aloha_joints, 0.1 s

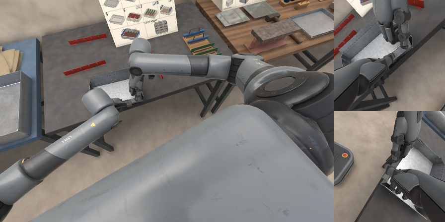R joints 34 44 -53 105 56 -78 -22, 494 -143 857, -7 -44 -90, 21 87 -44, 0, tips 67 96 79, 27 81 104, 6 83 109, -16 79 105. L joints 35 38 -71 113 28 -79 66, 429 27 839, -30 8 -95, -92 23 32, 0, tips 67 -95 79, 27 -81 105, 6 -79 112, -16 -79 105. Torso joints 726. Base. Camera 95 -28 1458, 37 -21 -91, -50 -87 0
[0.606, 0.670, -1.234, 1.980, 0.481, -1.371, 1.147, 0.00, 0.067, -0.095, 0.079, 0.027, -0.081, 0.105, 0.006, -0.079, 0.112, -0.016, -0.079, 0.105, 0.596, 0.772, -0.917, 1.824, 0.984, -1.366, -0.377, 0.00, 0.067, 0.096, 0.079, 0.027, 0.081, 0.104, 0.006, 0.083, 0.109, -0.016, 0.079, 0.105, 0.726, 0.000, 0.000, 0.000]

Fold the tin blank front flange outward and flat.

[0.619, 0.653, -1.229, 1.940, 0.527, -1.369, 1.125, 0.00, 0.067, -0.095, 0.079, 0.027, -0.081, 0.105, 0.006, -0.089, 0.112, -0.016, -0.079, 0.105, 0.609, 0.749, -0.950, 1.761, 0.987, -1.387, -0.389, 0.00, 0.066, 0.096, 0.079, 0.027, 0.081, 0.105, 0.006, 0.098, 0.117, -0.016, 0.079, 0.105, 0.724, 0.000, 0.000, 0.000]
